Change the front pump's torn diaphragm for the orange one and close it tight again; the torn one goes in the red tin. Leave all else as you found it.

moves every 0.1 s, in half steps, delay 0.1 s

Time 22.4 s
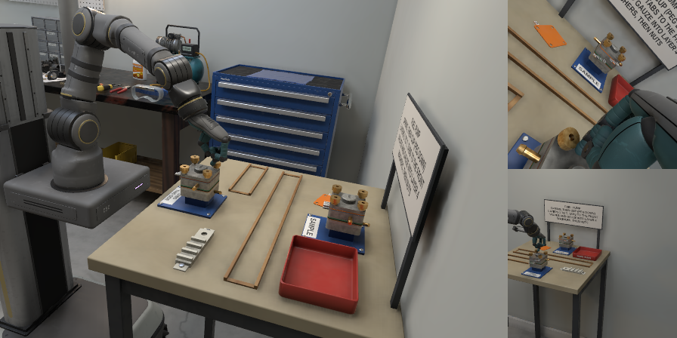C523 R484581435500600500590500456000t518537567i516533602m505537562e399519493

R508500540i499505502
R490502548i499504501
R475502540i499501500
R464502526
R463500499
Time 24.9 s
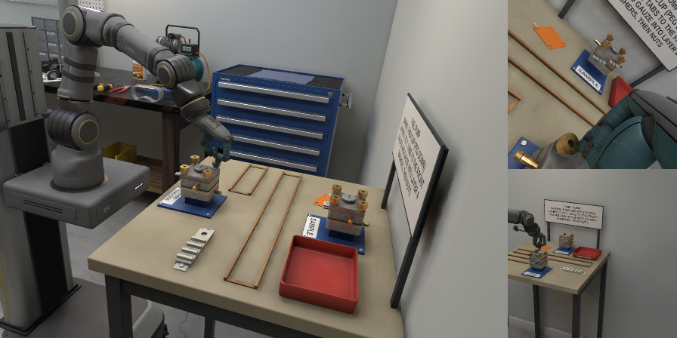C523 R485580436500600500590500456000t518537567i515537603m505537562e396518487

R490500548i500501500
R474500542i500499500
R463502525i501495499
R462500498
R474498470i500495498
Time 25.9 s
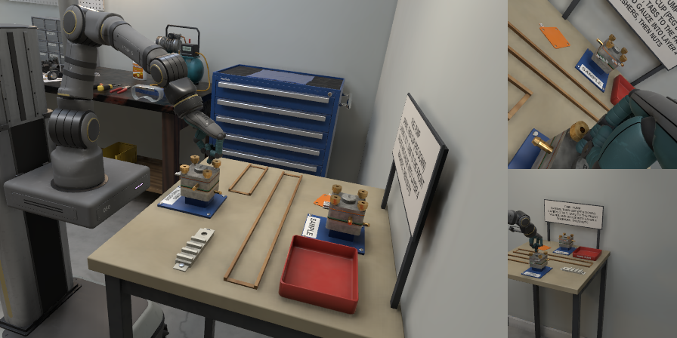C523 R481580438500600500590500456000t518537567i515536603m505537562e394518493

Ri499503501
R502496496i499503501
R498482483i500502501
R494466465
R490468435i499503501
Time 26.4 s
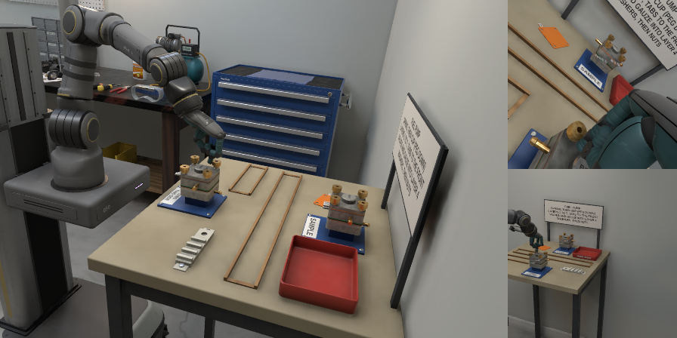C523 R480579437500600500590500456000t518537567i515539604m505537562e394518492

R488482415
R488510415i500501500
R492530431
R495534457
R503528480i500499500
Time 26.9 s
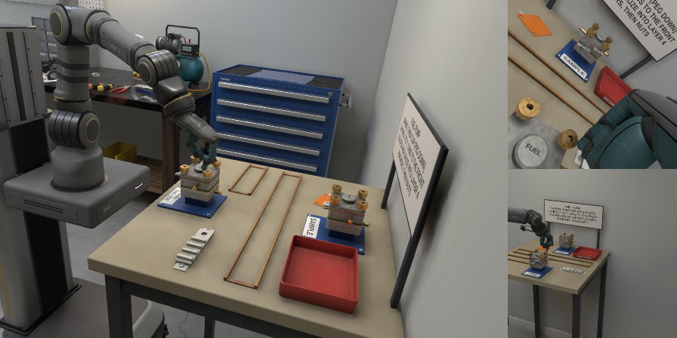C523 R478579423500600500590500456000t518537567i515540604m505537562e392517480

R518516496i500498500
R531508506i500499500
R532502519
R519500534i500501500
R499498542
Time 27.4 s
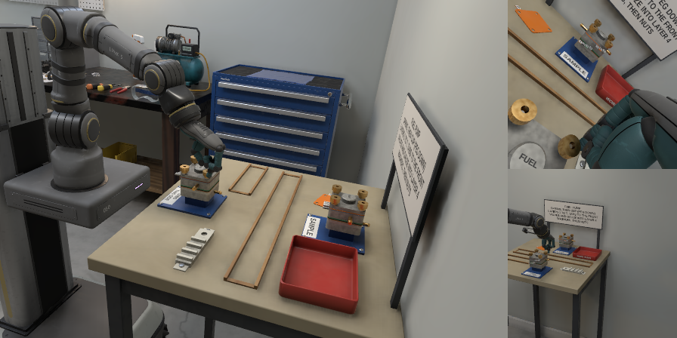C523 R482581423500600500590500456000t518537567i515540605m505537562e392518472

R482500545
R468502533
R462502512e510502574
R469500482i500494498
R484498463
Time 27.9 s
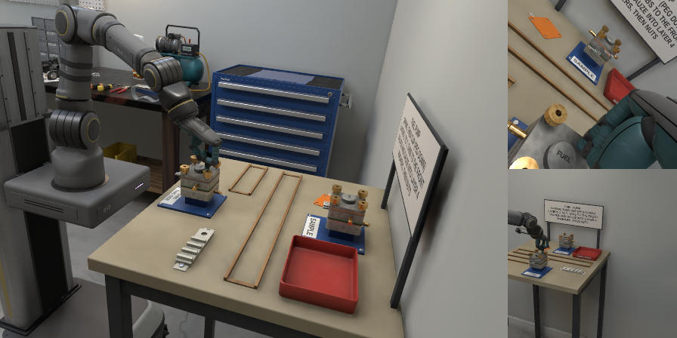C523 R479581430500600500590500456000t518537567i515539604m505537562e393517484

R504500455i500499500
R518498455i499504501
R530498468
R536498485i499507503
R531500512
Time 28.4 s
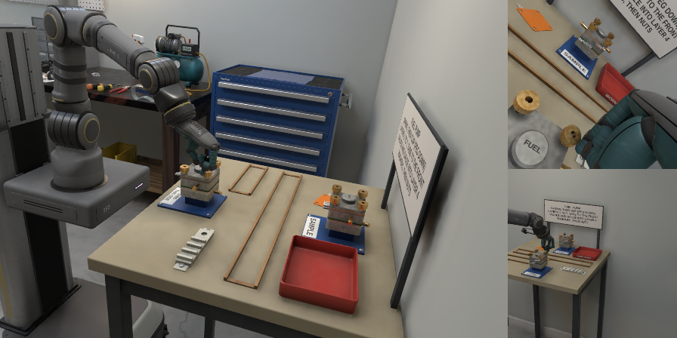C523 R479581423500600500590500456000t518537567i516534602m505537562e391518475

R516500531
R496500542
R481500543
R470502532
R464502512i501492498
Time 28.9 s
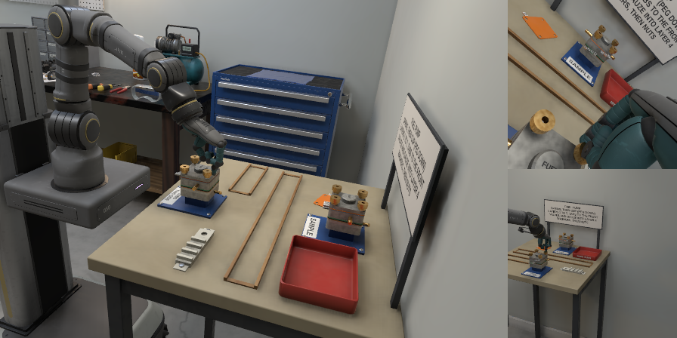C523 R482581428500600500590500456000t518537567i514547607m505537562e392518478

R469500482i501490497
R481498460i501491497
R500500450
R518500452i500499500
R530498468e482506406
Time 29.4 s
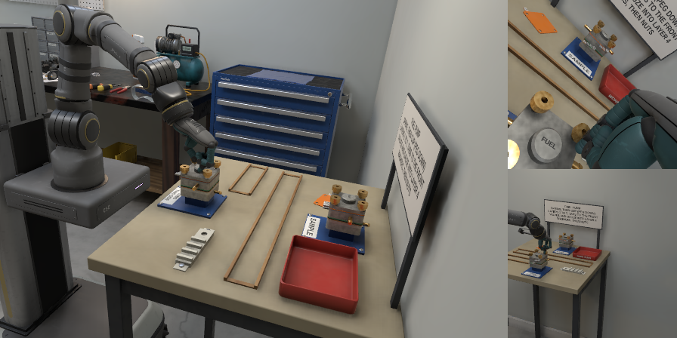C523 R477581425500600500590500456000t518537567i516533602m505537562e393518483

R536498485
R531498512i498505502
R518498533
R498500547i498504501
R482502548i499502501
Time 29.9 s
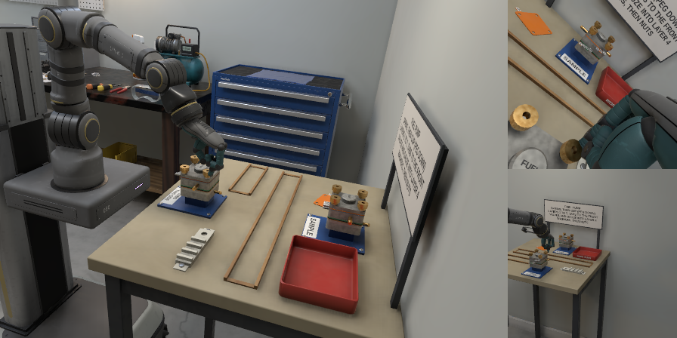C523 R482581424500600500590500456000t518537567i514541605m505537562e391518471

R470504535i499500500
R466502513i500492498
R471500484i501489497
R478500460i501488497
R491502445i502486496
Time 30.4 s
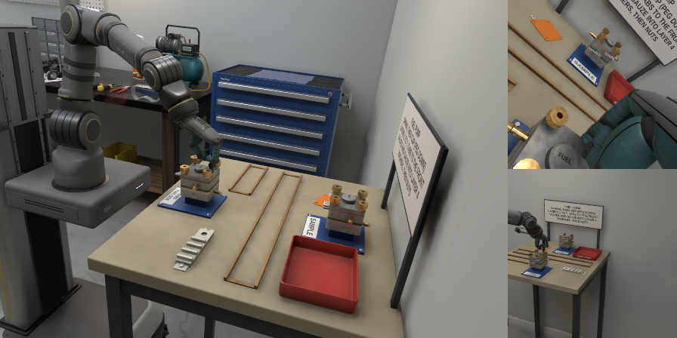C523 R479581431500600500590500457000t518537567i513551607m505537562e394518487

R503500436i501485496
R514498454i502481495e474506398
R529496486i502485495e483510419
R528496515i500496498
R516498531i500499500
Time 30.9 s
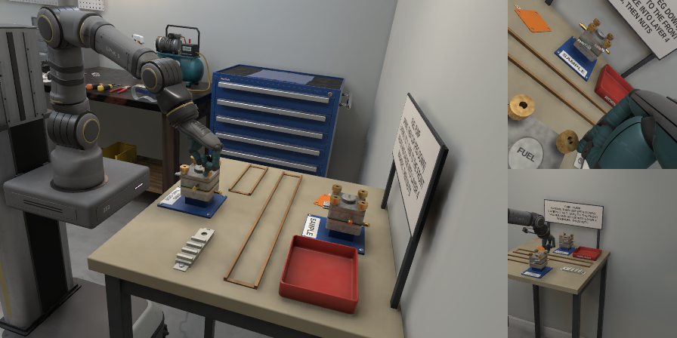C523 R480581422500600500590500456000t518537567i515536603m505537562e390518471

R496500545i500501500
R482502548i500497499e531494617
R470504535i500496499e530498612
R466502513i502489497e517502575
R468498484i502488497
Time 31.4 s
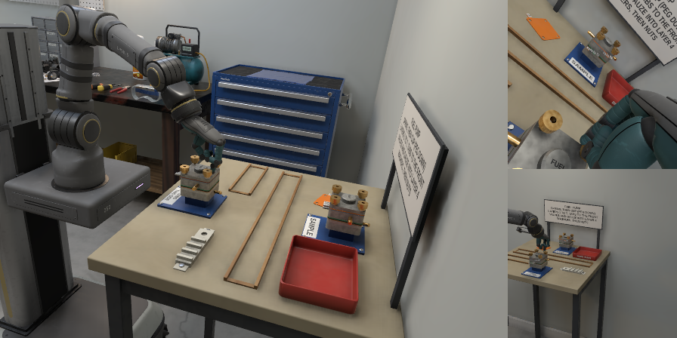C523 R481581430500600500590500456000t518537567i513546606m505537562e394518483

R480498459
R501500452
R518500455i499503501
R530496468i499505502
R536496485i499507503
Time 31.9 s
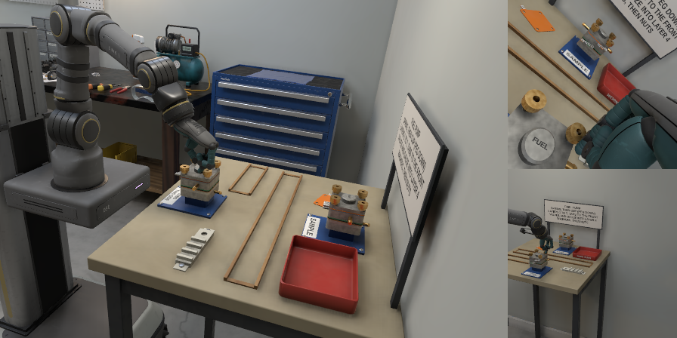C523 R478581424499600500590501456000t518537567i516534602m505537562e392517479

R530500496i499507503
Ri499503501
Ri500501500
R503500500i500499500
hold
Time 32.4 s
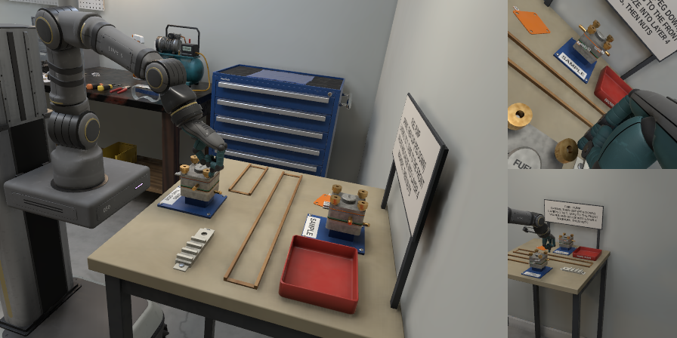C523 R482581422500600500590500456000t518537567i514541605m505537562e390519468

hold
hold
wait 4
R501500516
R501502533
R491504545
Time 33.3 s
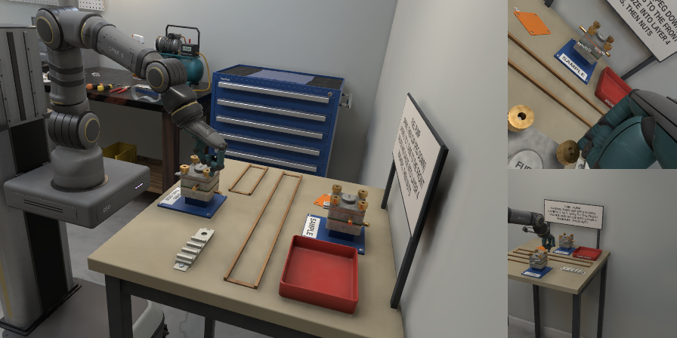C523 R483581424500600500590500456000t518537567i514540605m505537562e390519469

R479504545
R468504530i500497499
R463502511i501495499
R469498482i501494498
R481498460
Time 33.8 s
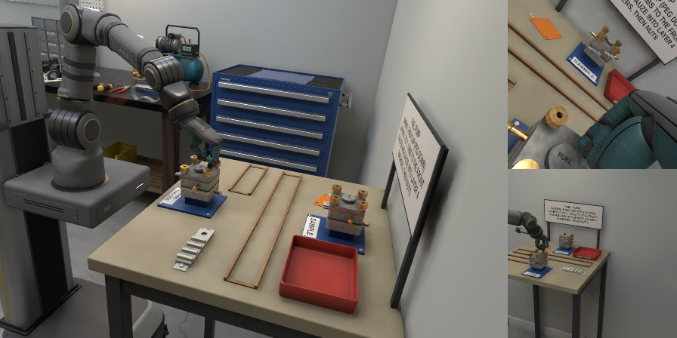C523 R479581431500600500590500456000t518537567i514544606m505537562e394518487

R501500449i500495498
R519500451i500498499
R532496467i500499500
R539496485
R534498512i500502501
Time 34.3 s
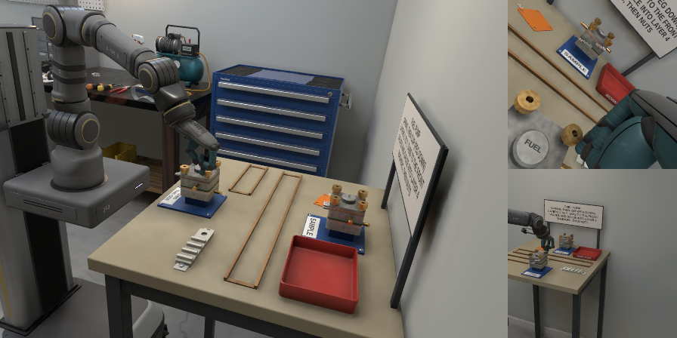C523 R479581423500600500590500456000t518536568i515535603m505537562e391518475

R519500534i499502501
R499500548i499503501
R482502551i499502501
R470504535
R464502512i500496499
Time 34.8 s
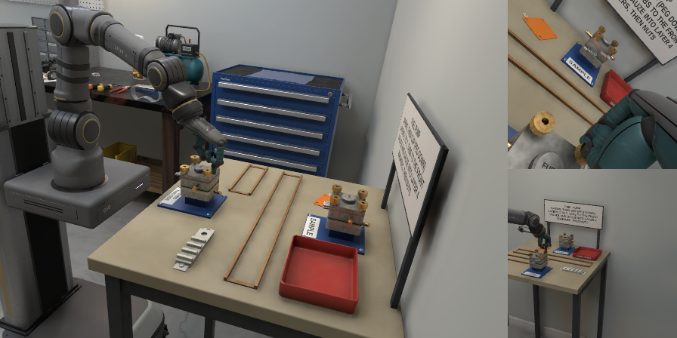C523 R481581429500600500590500456000t518537567i513547606m505537562e392517479

R469498482i501495499
R481498460i501495499
R498500446i501495498
R518500449
R532498464i499502501
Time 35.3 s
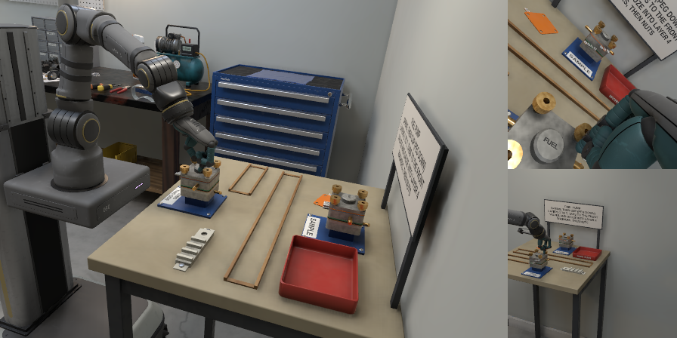C523 R477581427500600500590500456000t518537567i515536603m505537562e394517484

R539496485i499505502
R532498513i499505502
R518500533i499501500
R496500545i499502500
R481502546
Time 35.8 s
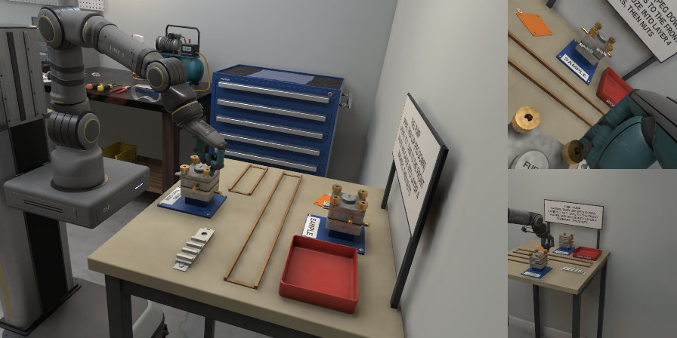C523 R482580425500600500590500456000t518537567i514542605m505537562e391518471

R470502532i500498499
R466502511i501492498
R469498482
R480498459i501492498
R498498446i500495498
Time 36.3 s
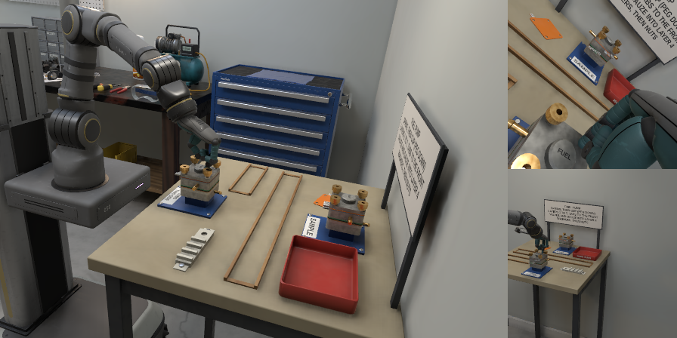C523 R478581430500600500590500456000t518537567i515540604m505537562e395518488

R518498449i500497499
R532498467i499501501
R537498487i499505502
R531498512i499502501
R518500533
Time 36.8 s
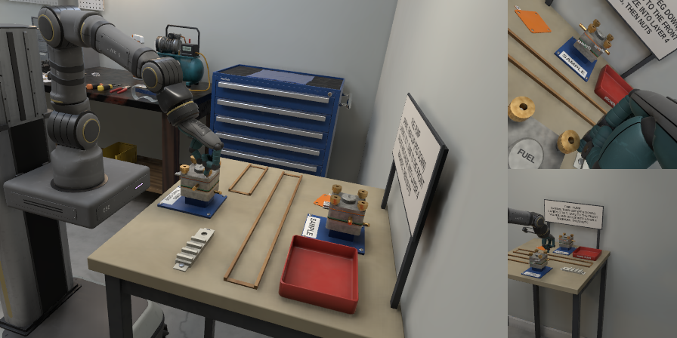C523 R480580423500600500590500456000t518537567i515537604m505537562e390518472

R496500545i500501500
R479502545i499500500
R467504529i500497499
R463502508i501494498
R471498481i500496499
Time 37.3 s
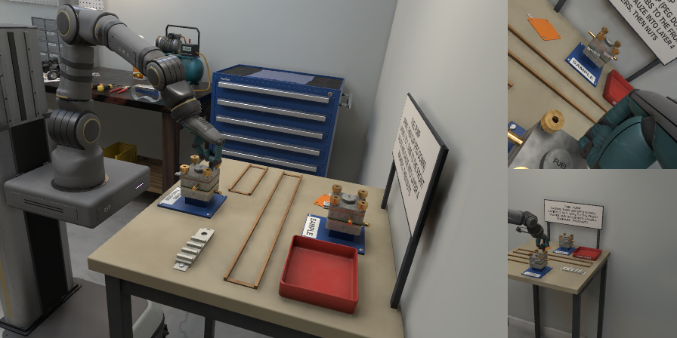C523 R480581430500600500590500456000t518537567i514541605m505537562e394518484

R485496464i500498499
R504500455
R519500454
R532498467
R537498487i499505502
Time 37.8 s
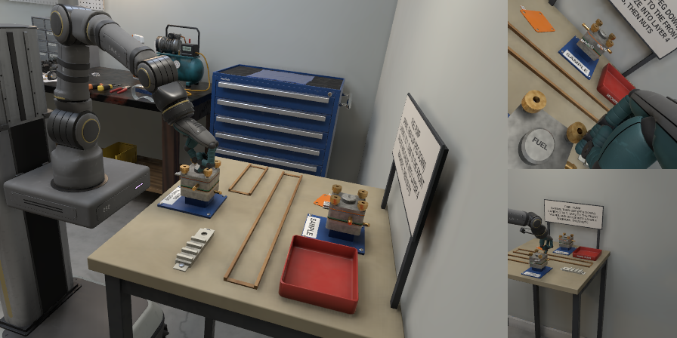C523 R478580424499600500590501456000t518537567i515535602m505537562e393517480

R531498512
R516500534i499502501
R496500545i499502501
R481502546i500501500
R468504530i500499500
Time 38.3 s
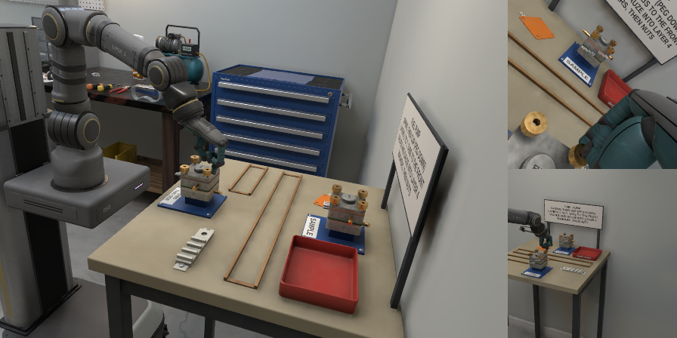C523 R482580427500600500590500456000t518537567i514545606m505537562e391518474

R463502508
R471498481i500499500
R484496466
R492498466
R499500476i500501500
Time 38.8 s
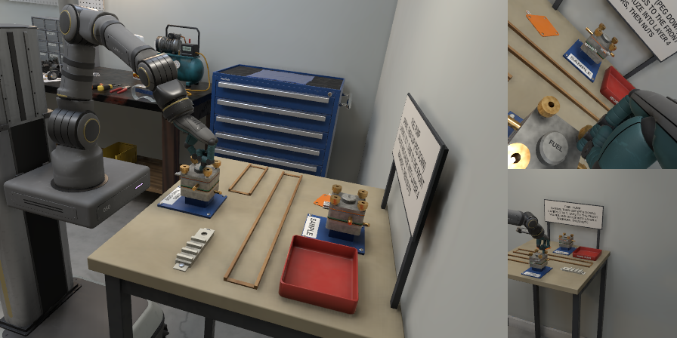C523 R477580428500600500590500456000t518537567i515538604m505537562e394518487

Ri499503501
hold
R501500499i500502501
Ri499503501
Ri499504501
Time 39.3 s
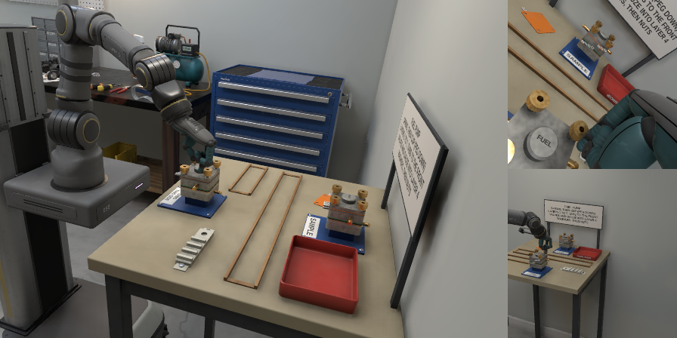C523 R477580425500600500590500456000t518537567i515539604m505537562e394517484

R499490496
R492474489
R471468489i499504501
R445476497i500502501
R436496506
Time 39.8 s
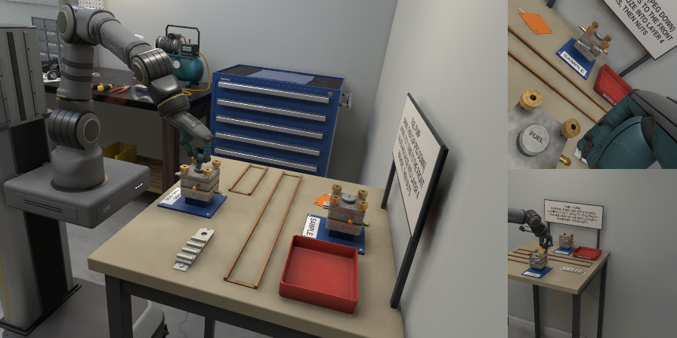C523 R475577424500600500590500456000t518537567i515540604m505537562e394518485

R442520509i500501500
R462530506
R480530505i500499500
R504520504i500499500
R527510505
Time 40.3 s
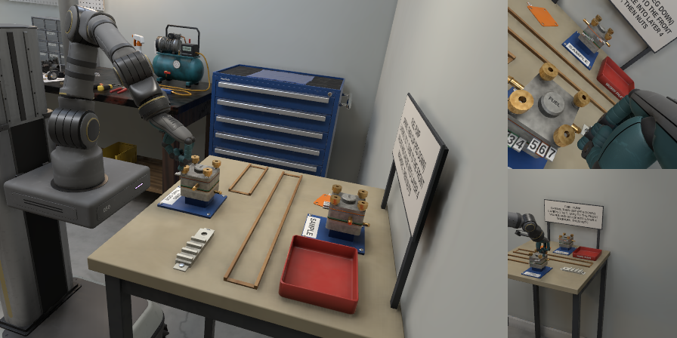C523 R465580426500600500590500456000t518537567i515541605m505537562e393519495

R532506513
R526502527
R506500541
R488500548e497514561
R472498538
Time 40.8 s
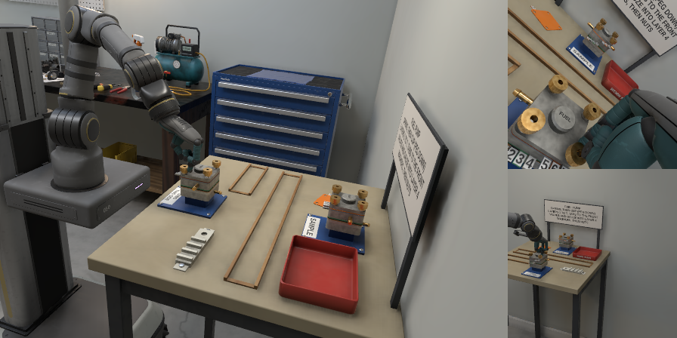C523 R470581430500600500590500456000t518537567i514544606m505537562e393519495

R463500522i501496499
R465500495i501492498
R475500468i500494498
R494498453i500494498
R514498448
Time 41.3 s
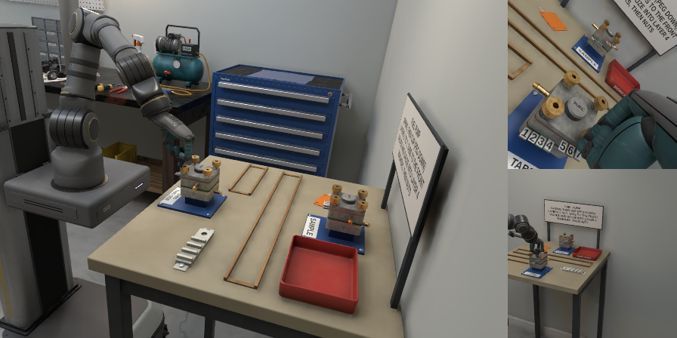C523 R464581432500600500590500456000t518537567i515538604m505537562e392520502

R528500460i500499500
R536500477i499504502
R534500504i499506502
R523500527i499506502
R506500541i499502501
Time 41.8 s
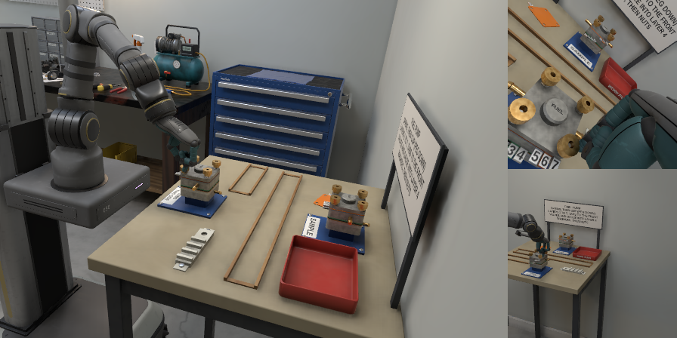C523 R469581427500600500590500456000t518537568i515538604m505537562e393518493

R489500549
R472500540i500499500e494516561
R463500522i500497499
R465500495i501493498
R474500470i501492498
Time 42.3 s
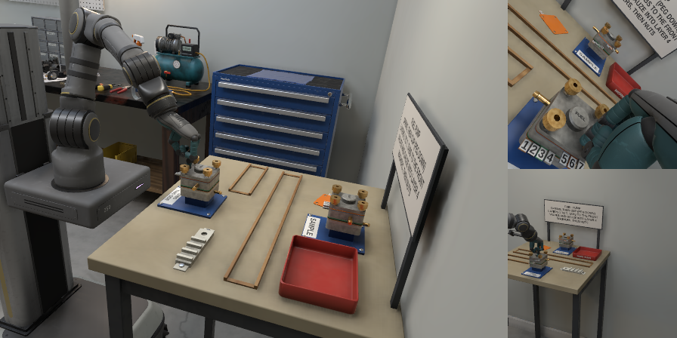C523 R467581435500600500590500456000t518537567i514547606m505537562e392520501

R490498452i500495498
R511498448i500499500
R528500460
R537500478i499503501
R534500504
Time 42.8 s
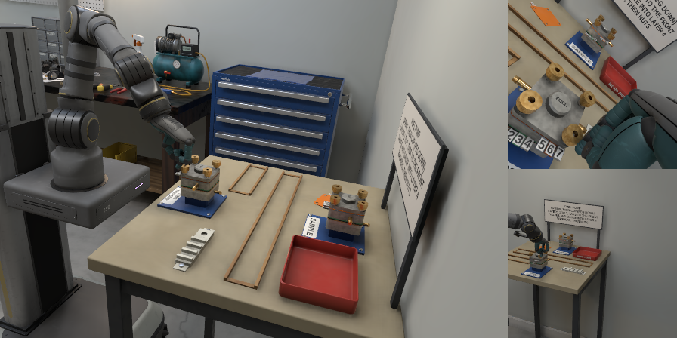C523 R466581427500600500590500456000t518537567i516534602m505537562e393519496

R525500526i499504502
R506500541i499504502
R488500551
R472500540i499500500
R464502523i500498499
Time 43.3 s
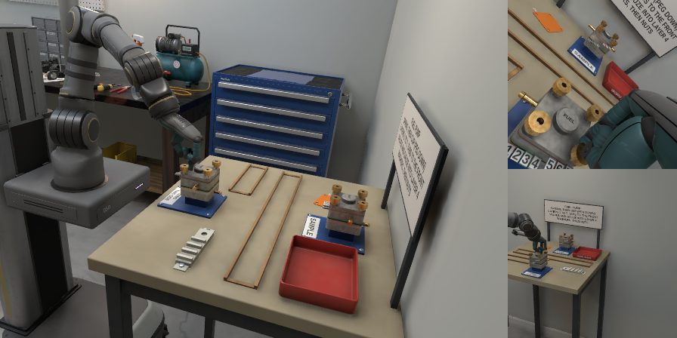C523 R469581431500600500590500456000t518537567i514545606m505537562e393519497

R463502496i501494498
R472502468i501492498
R488502450
R511500445i500499500
R529500461i500501500
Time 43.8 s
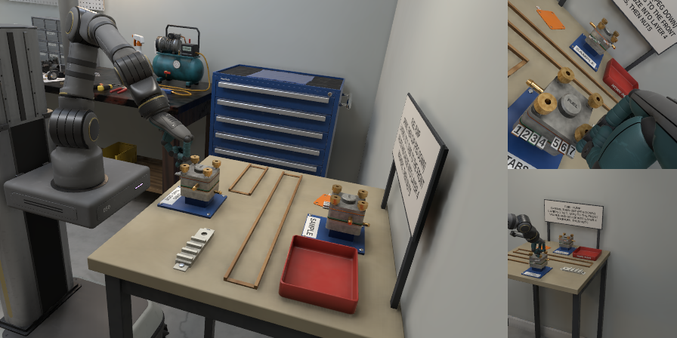C523 R464581431500600500590500456000t518537567i515537603m505537562e391520500

R537500478i499502501e512494461
R534500504i499505502
R523500527i498507503
R506500541
R488500548i499503501
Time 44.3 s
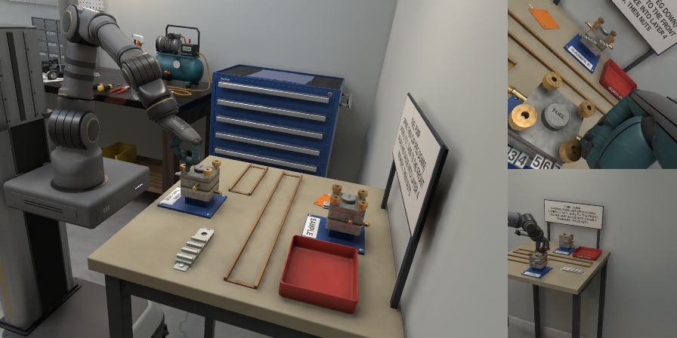C523 R470581428500600500590500456000t518537567i514541605m505537562e393518493

R474500539i500499500
R464500523i500497499
R465500498i501492498
R474500470i501490497
R487500452i501485496
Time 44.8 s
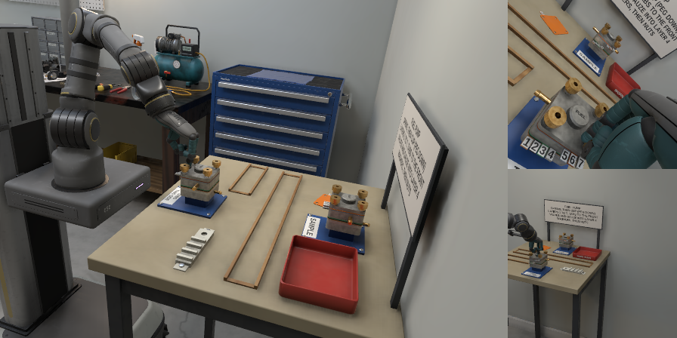C523 R466580434500600500590500457000t518537567i514552608m505537562e391520502

R501500441i501484496
R511500442i500483495
R518502461i501481495
R526498495i502488496
Ri500499500
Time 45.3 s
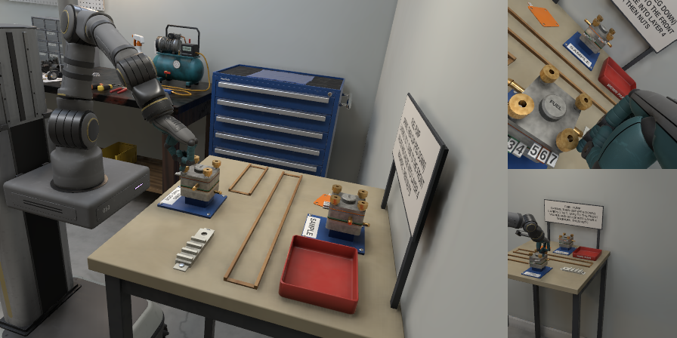C523 R467581426500600500590500456000t518537567i515537604m505537562e392518493

Ri500501500
Ri499503501
R501500499i499503501
Ri499504501
R501500501i500501500
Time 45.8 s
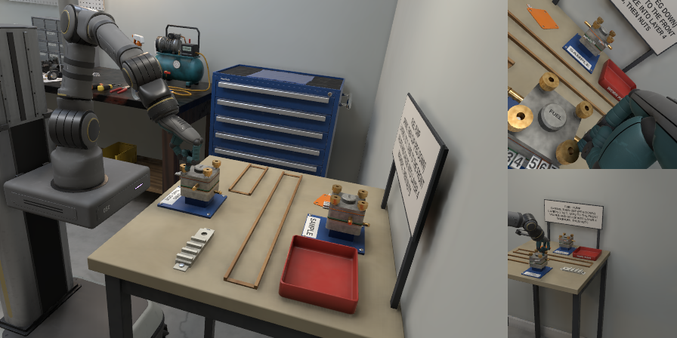C523 R470580427500600500590500456000t518537567i515538604m505537562e392518491

R501500516i500501500
R498502532
R489500544i499504501e499510557
R478500546
R467502532
R462502509
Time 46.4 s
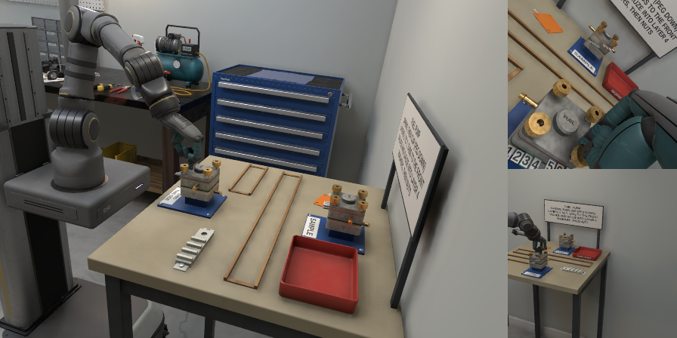C523 R469580432500600500590500456000t518537567i514545606m505537562e392519498

R468502481i501496499
R483500459
R504500452i500501500
R522500454i500501500
R535500467i499501500
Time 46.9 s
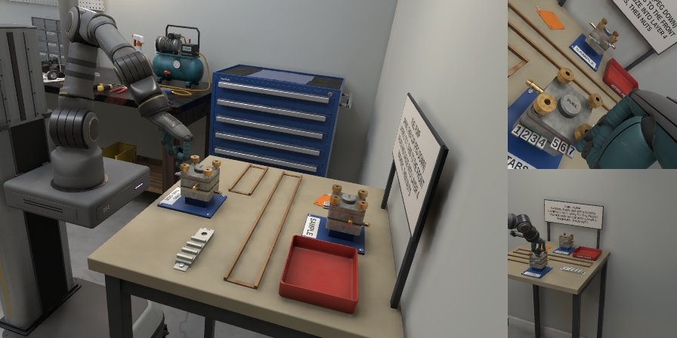C523 R464580431500600500590500456000t518537567i515537604m505537562e391519499

R538498488i499503501
R531500515i499504501
R515500536i499504501
R498500547i499504501
R479500548i499503501
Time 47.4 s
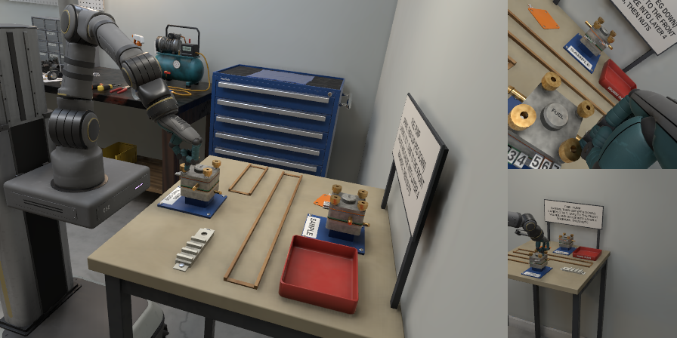C523 R470580428500600500590500456000t518537568i515540604m505537562e392518493

R467500532e493514556
R460500510
R468500481i501495499
R480500459i501494498
R501500446i500497499
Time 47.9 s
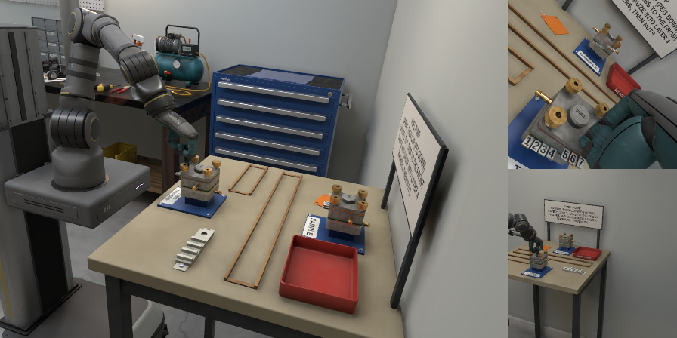C523 R466580435500600500590500456000t518537567i514545606m505537562e391520502

R524500452i499500500
R535500470i499503501
R537500489i499505502
R527500516
R513500534
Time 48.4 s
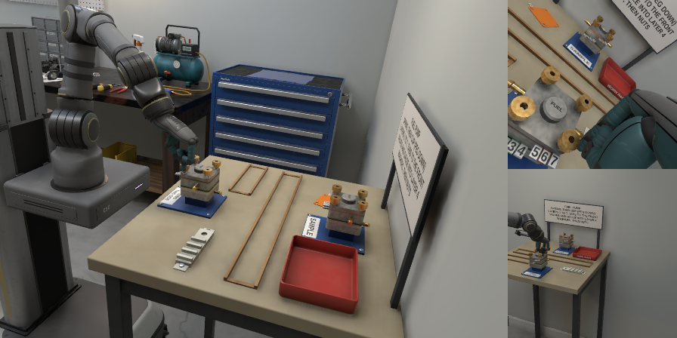C523 R468580426500600500590500456000t518537567i515538604m505537562e392518492

R495500544
R479500542
R465500528i501496499
R462496509i501495499
R468482489i501496499
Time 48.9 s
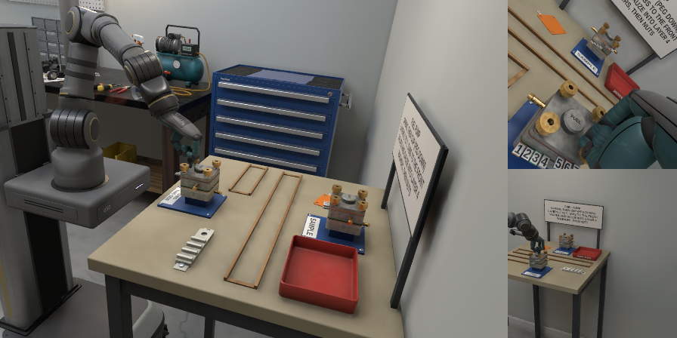C523 R468580434500600500590500456000t518537567i514543605m505537562e391520500

R483468480i500498499
R509462478i499500500
R527464479i499501500
R529476486
hold
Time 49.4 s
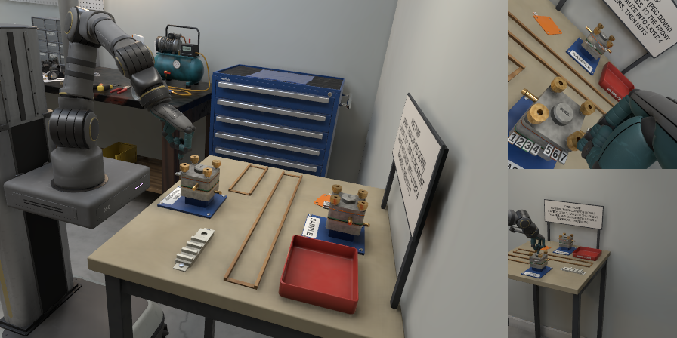C523 R465575431500600500590500456000t518537567i514540605m505537562e391519499

hold
hold
hold
R501500499t500501503i499505502m500500501
Rt499498515i498518504m500501511
Rt497483533i499534504m499510529
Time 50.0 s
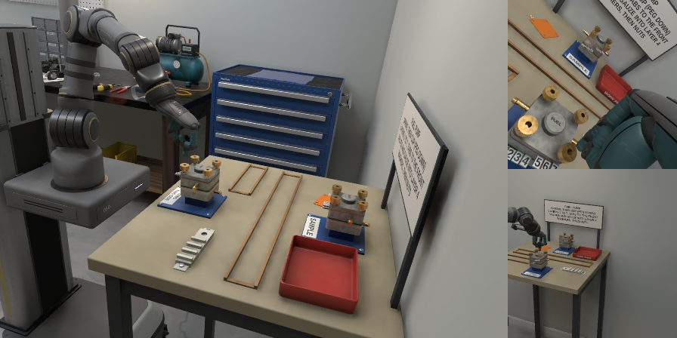C523 R468573430500600500590500456000t518537569i515540604m505536563e391519497

Rt495459534i502542501m498535540
Rt496455522i504537497m499547532
Rt498466507i504523496m500544516
Rt499483498m500524502
Rm500512499
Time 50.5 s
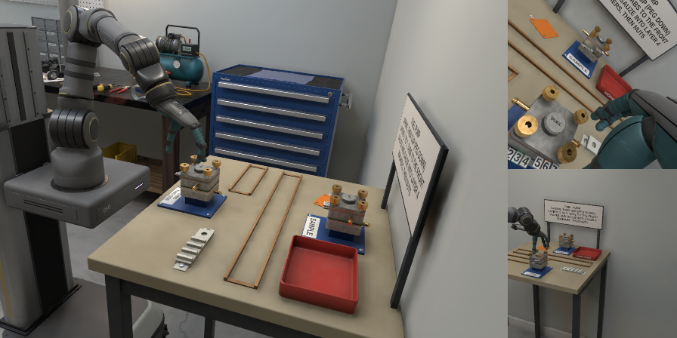C523 R468573430500600500590500456073t513496605i517584606m504578606e391519497

hold
Rm500503500
Rt500503501i500499500m500498500
R501500499500504500500t500511501i500493501m500492500e507504510
R501502499500510500500t500516501i500489501m500487500
